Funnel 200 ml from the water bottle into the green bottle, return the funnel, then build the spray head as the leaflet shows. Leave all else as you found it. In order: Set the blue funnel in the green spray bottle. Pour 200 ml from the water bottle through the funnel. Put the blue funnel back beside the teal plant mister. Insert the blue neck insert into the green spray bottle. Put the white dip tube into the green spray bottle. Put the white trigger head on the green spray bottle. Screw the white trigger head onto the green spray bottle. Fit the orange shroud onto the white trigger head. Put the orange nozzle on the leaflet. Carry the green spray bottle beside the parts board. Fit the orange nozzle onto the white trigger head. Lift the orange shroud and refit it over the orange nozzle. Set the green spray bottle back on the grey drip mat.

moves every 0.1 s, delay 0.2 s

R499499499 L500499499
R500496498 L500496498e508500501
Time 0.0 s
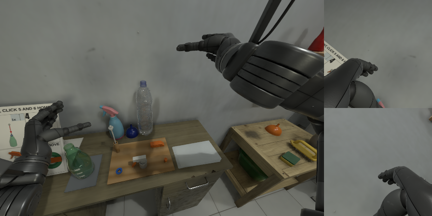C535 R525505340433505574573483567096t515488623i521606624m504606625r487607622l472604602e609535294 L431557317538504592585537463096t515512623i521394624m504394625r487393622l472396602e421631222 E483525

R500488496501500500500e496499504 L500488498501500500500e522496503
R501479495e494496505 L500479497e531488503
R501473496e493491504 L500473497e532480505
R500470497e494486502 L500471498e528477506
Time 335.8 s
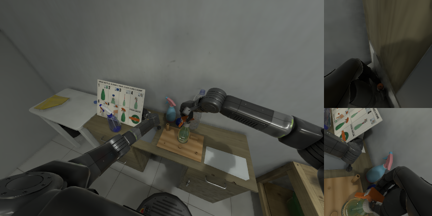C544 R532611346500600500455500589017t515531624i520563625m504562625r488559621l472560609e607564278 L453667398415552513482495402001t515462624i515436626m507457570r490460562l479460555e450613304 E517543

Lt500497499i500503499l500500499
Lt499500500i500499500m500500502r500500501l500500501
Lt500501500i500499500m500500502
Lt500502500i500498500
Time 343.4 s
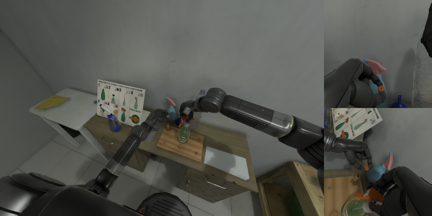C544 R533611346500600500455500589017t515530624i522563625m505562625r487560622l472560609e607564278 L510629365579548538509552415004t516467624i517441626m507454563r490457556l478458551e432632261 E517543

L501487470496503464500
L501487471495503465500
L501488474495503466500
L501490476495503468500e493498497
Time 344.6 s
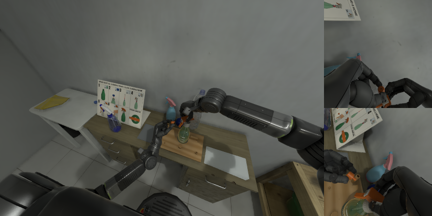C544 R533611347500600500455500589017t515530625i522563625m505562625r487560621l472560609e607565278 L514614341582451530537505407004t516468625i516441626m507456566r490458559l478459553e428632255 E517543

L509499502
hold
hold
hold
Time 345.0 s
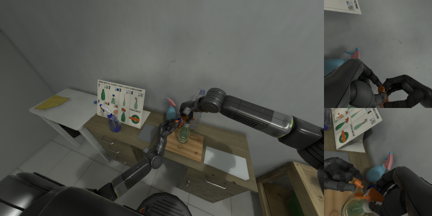C544 R532611346500600500455500589017t515530625i522563625m505562625r487560621l472560609e607564278 L518614342581449529536504407004t516468625i516441626m507456567r490458559l478459554e432633256 E517543

hold
hold
L499499500
hold
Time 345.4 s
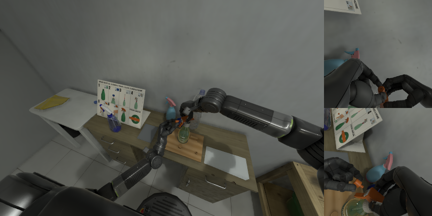C544 R533611347500600500455500589017t515530625i522563625m505562625r487560621l472560609e607565278 L518614342581449529536504407004t516468625i516441626m507456567r490458559l478459554e432633256 E517543

hold
hold
L501500500
L503500500500501499500
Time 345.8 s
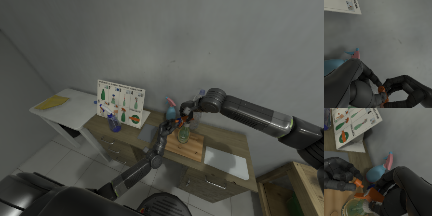C544 R533611346500600500455500589017t515530625i522563625m505562625r487560621l472560609e607565278 L518614342581450529536504407004t516468625i516441626m507456567r490458559l478459554e432633256 E517543

L505500501
L505500501500502499500
L505500501
L504500500
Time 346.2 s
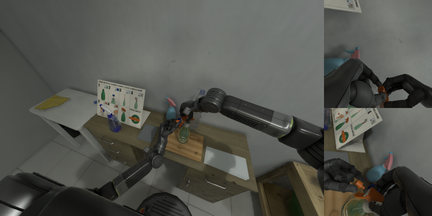C544 R533611347500600500455500589017t515530625i522563625m505562625r487560621l472560609e607565278 L520615343581449528535504406004t516468625i516441626m507456567r490458559l478459554e433633258 E517543

L504500500
hold
L500499500501500500500
hold
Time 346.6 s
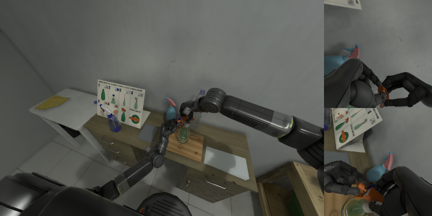C544 R533611346500600500455500589017t515530625i522563625m505562625r487560621l472560609e607565278 L521615343581448527534504406004t516468625i516441626m507456567r490458559l478459554e434633259 E517543

hold
L501499498t499493498i501507498r500501501l501500501
Lt500488496i502512496r500501500
Lt501485495i503515495m500499498r500500499l500500499
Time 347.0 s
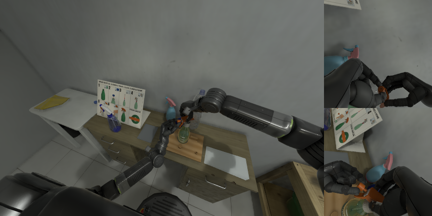C544 R533611346500600500455500589017t515530625i522563625m505562625r487560621l472560609e607565278 L521615343581448527534505406004t515467625i516441626m507456567r490458559l479459554e434633259 E517543

L500499498m500500497r500499498l500500498
Li502516494r500499497
Lm500499498l500499498
hold
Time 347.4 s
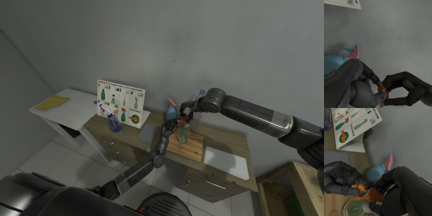C544 R533611347500600500455500589017t515530625i522563625m505562625r487560621l472560609e607565278 L521615342581448527534505406003t515466624i516441626m507456565r490458558l479459553e434633259 E517543

hold
L500499500
Rt503535485i498481493
hold
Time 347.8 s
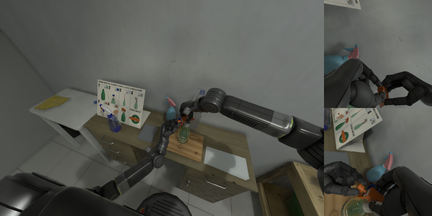C544 R533611346500600500455500589017t515530625i522563625m505562625r487560621l472560609e607565278 L521615342581448527534505406003t515467624i516442626m507455564r490458556l478458551e434633259 E517543

L501499500
hold
Ri500480492 L502498500
L502499500
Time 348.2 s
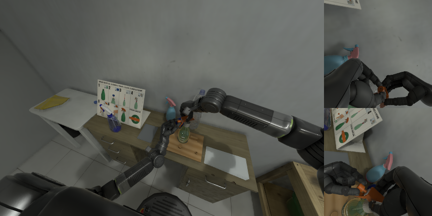C544 R533611347500600500455500589017t516531625i520563625m505561625r487559621l472560609e607565278 L521615343581448527534505406003t515467624i516442626m507455564r490458556l478458551e434633259 E517543

L503499500t501482494i503518493m500500499r499499499
L503499500t501484495i503516494
L503499500t501481494i503519493
R500498499 L499499499t501477491i504523490
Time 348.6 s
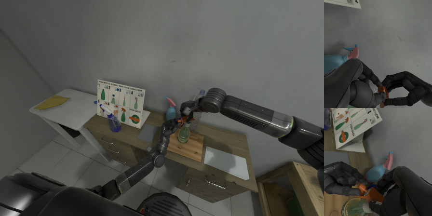C544 R533611347500600500455500589017t516531625i520563625m504561625r487559621l472560609e607565278 L522615343581448527534505406003t516467624i516442626m507455563r490457556l478458551e435633259 E517543

hold
L499499499
Rt501534485r501495498
hold
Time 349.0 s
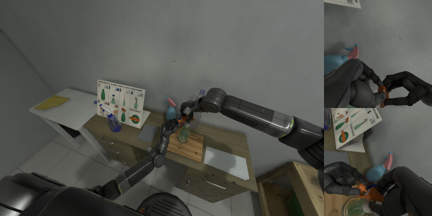C544 R533611347500600500455500589017t516531625i520564625m504561625r487558621l472560609e607564278 L522615343581448527534505406002t514466624i519442626m507455563r489457556l478458551e434633259 E517543

Lt504478492
Lt505475490i502527487
Lt506473488i502529485
Lt506473489i503528487
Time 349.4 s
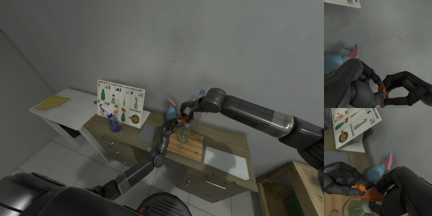C544 R533611347500600500455500589017t516531625i520564625m504561625r487558621l472560609e607564278 L522615343581448527534505406002t514465624i519442626m507455563r489457556l478458551e434633259 E517543

Rt500534485 Lt504479492i503522491
Lt502486496i502515495
hold
Lt503486496i496516494
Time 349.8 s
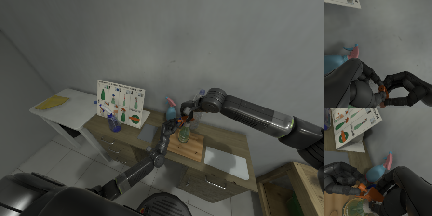C544 R533611347500600500455500589017t516531625i520563625m504561625r487559621l472560609e607564278 L522615343581448527534505406002t515466624i522442626m507455563r489457556l478458551e434633259 E517543

Lt504485495i501515494
hold
Li502515495
hold
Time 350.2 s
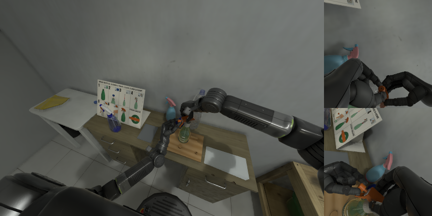C544 R533611346500600500455500589017t516531625i520563625m504561625r487559621l472560609e607564278 L522615343581448527534505406003t517466624i517442626m507455563r489457556l478458551e434633259 E517543

R499498499
L501499498t501486495
R498498499
L502500498i503517494
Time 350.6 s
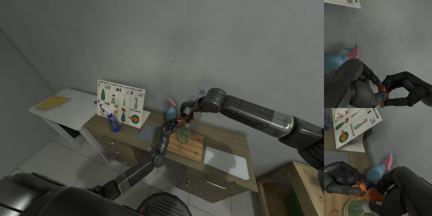C544 R533611346500600500455500589017t515531625i520563625m504561625r487559621l472560609e607564278 L522615343581448527534505406003t517466624i516441626m507455563r489457556l478458551e435633259 E517543

R498498499 Lt501483494i504520492
R498498499 L502499499t501480493i504523490
Lt501478491i504525488
R498498499 Lt502474489i502528486
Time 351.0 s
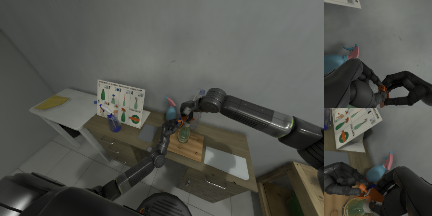C544 R533611346500600500455500589017t515530625i520563625m504561625r487559621l472560609e607564278 L522615343581448527534505406002t517466624i519442626m507455563r489457556l478458551e435633259 E517543

Lt504471488i502530485
Lt504471487
hold
hold
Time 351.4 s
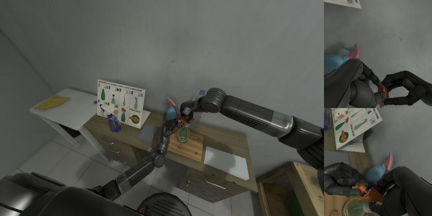C544 R532611346500600500455500589017t515530625i520563625m504561625r487559621l472560609e607564278 L522615343581448527534505406002t516466624i516442626m507455563r489457556l478458551e435633259 E517543

R498499498 L502500499
R497499498 L503499500
hold
R496498498 L503499500
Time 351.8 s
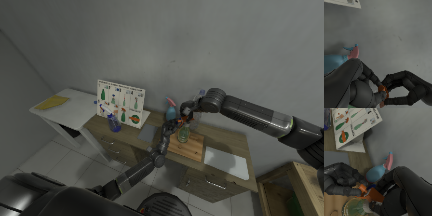C544 R532611346500600500455500589017t515530625i520563625m504561625r487559621l472560609e607565278 L522615343581448527534505406002t517465624i516442626m507455563r489457556l478458551e435633259 E517543

R495498498 L504499500
hold
hold
Lt500472488
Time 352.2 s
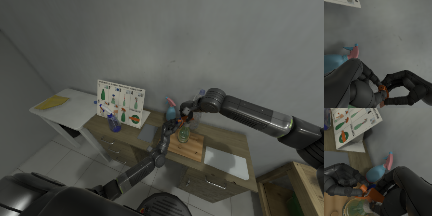C544 R532611346501600500455500589017t514530625i519563625m504561625r487560621l472560609e607564278 L523615343581448527534505406002t518465624i516442626m507455563r489457556l478458551e435633259 E517543

L503499499
hold
hold
hold
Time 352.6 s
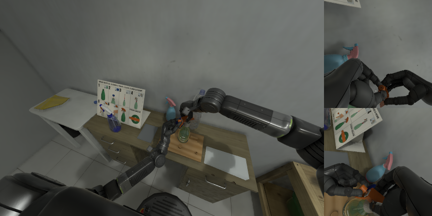C544 R532611346501600500455500589017t514530625i519563625m504561625r487560621l472560609e607564278 L523615343581448527534505406002t518465624i516442626m507455563r489457556l478458551e435633259 E517543

Rt502535484m500489494r501495498 L503499499500498500500
L504499498500496500500
R495498497 L504499497500495500500
L504499498500494501500
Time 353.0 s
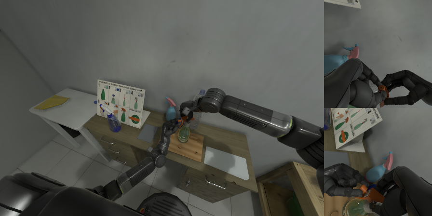C544 R532611346501600500455500589017t513530624i519562625m504562625r487561621l472560609e607564278 L523615343580448529537505407002t518465624i516442626m507455563r489457556l478458551e437634258 E517543

Rt505535485i501482493m501489495 L504499498500494501500
L504499498499495500500t499472488i506531485
L503498499499497500500
hold
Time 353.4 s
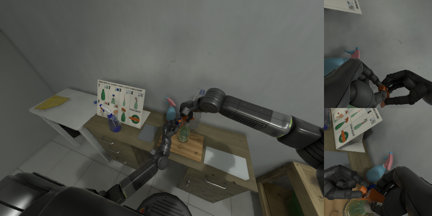C544 R532611346501600500455500590017t512530624i521562625m504562625r487561622l472560609e607564278 L523615343578448536544505410002t518465624i516442626m507455563r489457556l478458551e441634254 E517543

hold
L503499500
Rt506535485i499483494
hold
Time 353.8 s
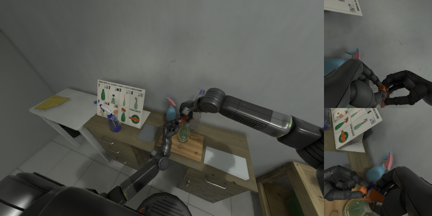C544 R532611346501600500455500590017t512530624i521562625m504562625r488561622l472560609e607564278 L523615343577448537545504411002t518465624i516442626m507455563r489457556l478458551e442635253 E517543

Lt498472488i506531484
hold
Rt507535484i499483493r500494498
hold
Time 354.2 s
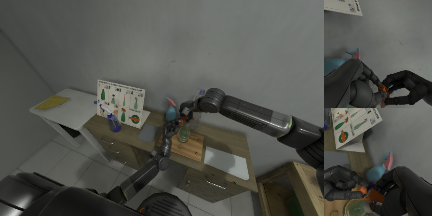C544 R532611346501600500455500590017t513530624i521562625m504562625r488561621l472560609e607564278 L523615342577448537545504411002t517465624i516442626m507455563r489457556l478458551e442635253 E517543

L503498500500499500500
L504498500500498500500
R494498497 L505498500500498500500
L505499500500498500500
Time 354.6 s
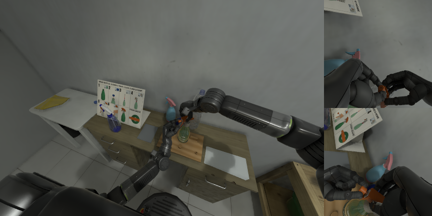C544 R532611346501600500455500590017t513530624i521563625m504562625r487561621l472560609e607564278 L523615343577448538546504412002t517465624i516442626m507455563r489457556l478458551e443635253 E517543

R493499496 L505499500500497501500
L505498500500497501500
L505498500500498500500
R492498496
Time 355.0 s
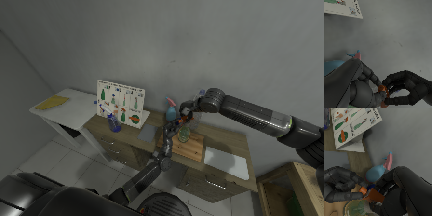C544 R532611346501600500456500590017t513530624i521563625m504562625r487561621l472560609e607565279 L524615343575448541550505414002t517465624i516442626m507455563r489457556l478458551e445635251 E517543

Rt508535484 L504498501
hold
hold
hold
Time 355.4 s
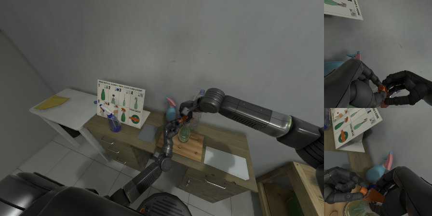C544 R532611346501600500456500590017t514530624i521563625m504562625r487561621l472560609e606565279 L524615343575448541551504414002t516465624i516442626m507455563r489457556l478458551e445635251 E517543

hold
Lt498473488
R494498496
R495498497 L504498500500502501500
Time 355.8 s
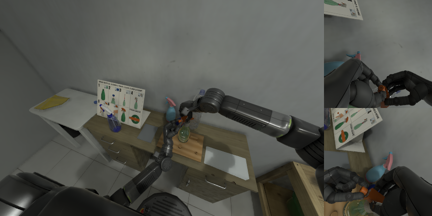C544 R532611346501600500456500590017t513530624i521562625m504562625r487561621l472560609e606565279 L523615343575448542551504414002t516465624i516442626m507455563r489457556l478458551e445635251 E517543

L503498500500503501500
R496499498 L502498501500503500500
L501499501500503500500
R498499498 L501499501500503500500
